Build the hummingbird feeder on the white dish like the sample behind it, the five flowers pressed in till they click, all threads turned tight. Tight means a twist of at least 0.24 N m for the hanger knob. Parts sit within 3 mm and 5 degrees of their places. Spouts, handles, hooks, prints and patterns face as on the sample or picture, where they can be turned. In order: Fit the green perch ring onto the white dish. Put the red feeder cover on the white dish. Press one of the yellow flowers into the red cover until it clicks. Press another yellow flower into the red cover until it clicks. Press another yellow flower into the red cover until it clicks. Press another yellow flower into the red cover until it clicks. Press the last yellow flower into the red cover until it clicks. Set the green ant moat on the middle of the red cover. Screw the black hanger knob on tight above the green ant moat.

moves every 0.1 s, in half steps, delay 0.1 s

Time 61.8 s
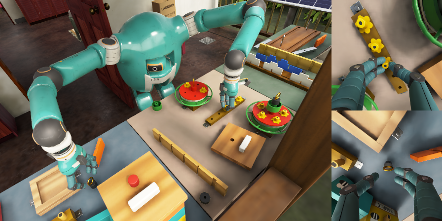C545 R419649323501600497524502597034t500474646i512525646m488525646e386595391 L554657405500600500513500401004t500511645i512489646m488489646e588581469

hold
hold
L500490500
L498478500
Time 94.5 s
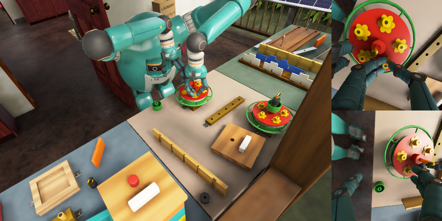C545 R502635441512598485569481430110t500436646i512563647m488562647e445567395 L521642415500600500595500468003t500511645i512492646m488490646e574566464

R524504519
hold
hold
hold
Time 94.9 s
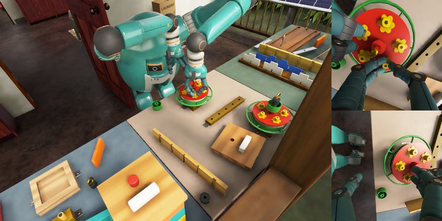C545 R505636444512598485565481427110t500436646i512563647m488562647e449567397 L520642415500600500595500468003t500511645i512492646m488490646e574566464

hold
R509506491
R516512482
R516516482
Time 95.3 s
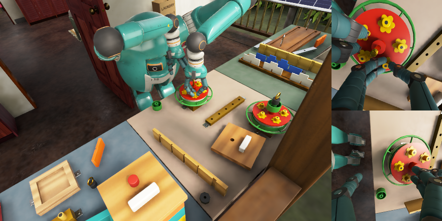C545 R506637442512598485565481427110t500436646i512563647m488562647e449569396 L520642415500600500595500468003t500511645i512492646m488490646e574566464

R512516485
R509516491
R504514496
R502514500
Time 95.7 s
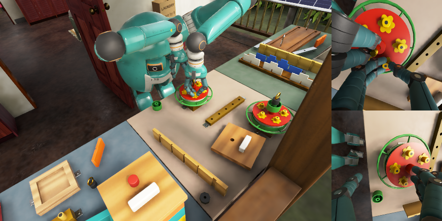C545 R508640440512598485565481427110t500436646i512563647m488562647e450571396 L520642415500600500595500468003t500511645i512492646m488490646e574566464

R500514500
R498514500
R498516500500502500500
hold
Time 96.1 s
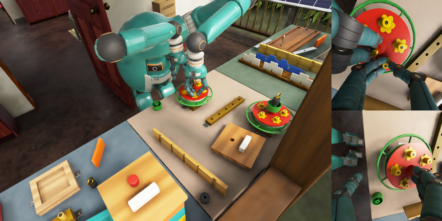C545 R508642440514598483565479427112t500436646i512565646m488564646e450572395 L520642415500600499595500468003t500511645i512492646m488490646e574566464

Ri500498501
Ri500497501
Rm500498501
Ri500496501m500497501
R500514498
R500518498
